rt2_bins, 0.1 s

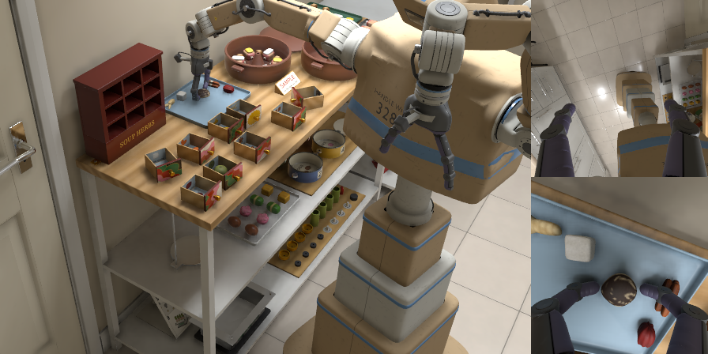R 89 -795 6, -1 -1 -100, -86 -51 1, 54, tips 0 -35 133, 0 35 134. L 364 188 418, 0 0 -100, 0 -100 0, 126, tips 0 75 146, 0 -74 147. Base. Camera 1266 682 1158, -56 -55 -62, -72 69 4

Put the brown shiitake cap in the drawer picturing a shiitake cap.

0 128 128 128 128 128 128 145 128 128 128 128 128 128 128 128 128 128 128 128 0 128 128 128 128 128 128 128 128 128
